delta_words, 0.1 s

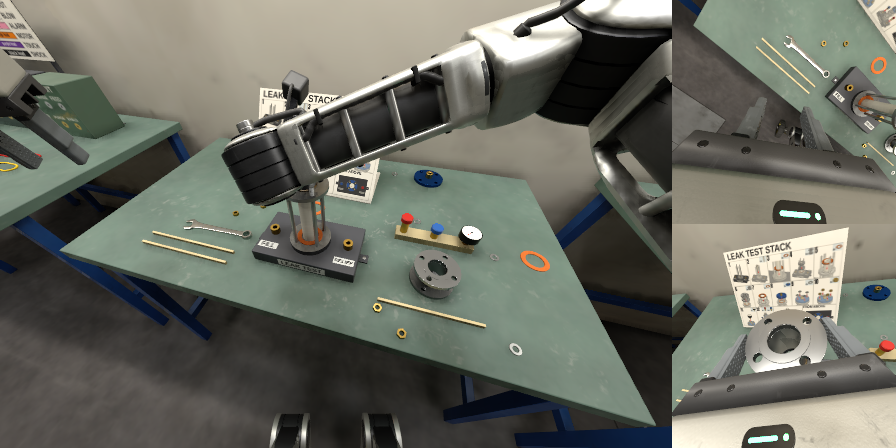R -63 205 379, 2 42 91, 100 0 -3, 99. L -392 157 283, -5 96 27, 98 0 19, 49. Base. Head 0 46. Camera 1278, 0 72 70, 100 0 0

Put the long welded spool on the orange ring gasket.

R down 25 near 1 tipaway 0 close 10 L near 1 B500500500 E500500
